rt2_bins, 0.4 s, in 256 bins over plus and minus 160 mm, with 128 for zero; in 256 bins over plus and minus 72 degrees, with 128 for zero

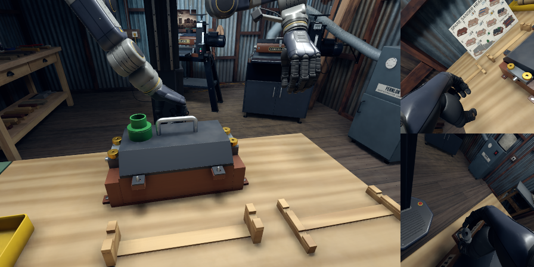R 334 -5 104, 2 -1 -100, -39 92 -2, 32, tips 15 24 125, 24 70 126, 6 70 126, -10 40 66, -21 39 59. L 427 315 235, 1 0 -100, -99 14 -1, 34, tips 15 -23 124, 21 -71 125, 4 -71 125, -12 -72 121, -28 -74 110. Base. Camera 936 -27 397, -86 16 -48, 19 98 0

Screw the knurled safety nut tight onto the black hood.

0 128 129 128 128 129 201 170 128 128 128 128 128 128 128 128 128 128 128 128 128 128 128 128 128 128 128 128 128 167 128 128 128 128 128 128 128 128 128 128 128 128 128 128 128 128 128 128
